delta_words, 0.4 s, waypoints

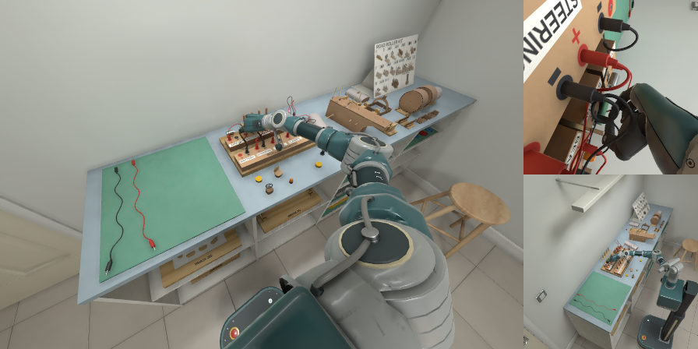R -52 514 699, -17 54 82, -98 0 -21, 0, tips 17 35 107, 19 56 108, 6 45 63, -10 42 56, -22 42 51. Base. Head -36 52. Camera 1397, 0 79 62, 100 0 0

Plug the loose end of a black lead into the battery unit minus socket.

R down 9 tipaway 0 close 1t503524483i505478483m500500500r500499500l501499500 B500500500 E500500
